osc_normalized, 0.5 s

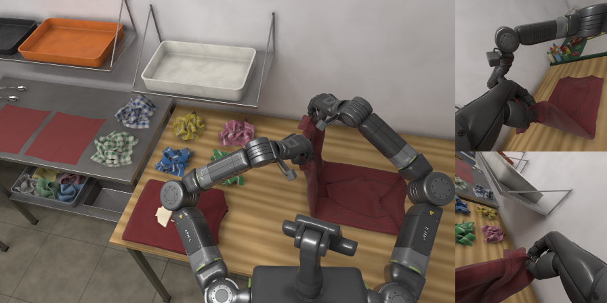R 672 -62 302, 26 16 -95, 81 50 31, 0, tips 15 42 122, 20 58 126, 4 57 126, -13 51 122, -27 53 110. L 488 -17 301, 19 -24 -95, -58 75 -31, 1, tips 16 -41 123, 21 -58 125, 4 -57 125, -13 -53 122, -28 -54 109. Base. Camera -262 84 1293, 62 11 -78, 6 -99 -10

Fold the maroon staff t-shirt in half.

[-0.086, -0.420, -0.240, -0.045, 0.085, -0.001, 1.00, 0.000, 0.000, 0.000, 0.000, 0.000, 0.000, 0.000, 0.000, 0.000, 0.000, 0.000, 0.000, 0.000, 0.000, 0.000, -0.075, -0.427, -0.242, 0.086, 0.053, -0.001, 1.00, 0.000, 0.000, 0.000, 0.000, 0.000, 0.000, 0.000, 0.000, 0.000, 0.000, 0.000, 0.000, 0.000, 0.000, 0.000, 0.000, 0.000, 0.000]
